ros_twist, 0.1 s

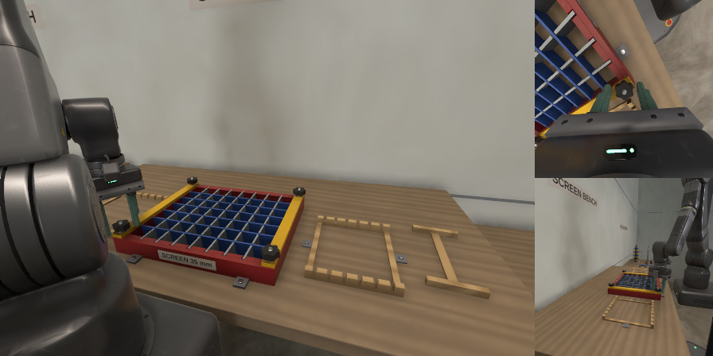R 291 174 61, 0 0 -100, -87 49 0, 46. Base. Camera -61 -279 345, 88 30 -36, 31 -95 -2

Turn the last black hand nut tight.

twist: {linear: {x: -0.001, y: -0.001, z: 0.091}, angular: {x: 0.00, y: 0.00, z: 0.00}}
gripper: {position: 0.086}
cmd_vel: {linear: {x: 0.000, y: 0.000}, angular: {z: 0.00}}
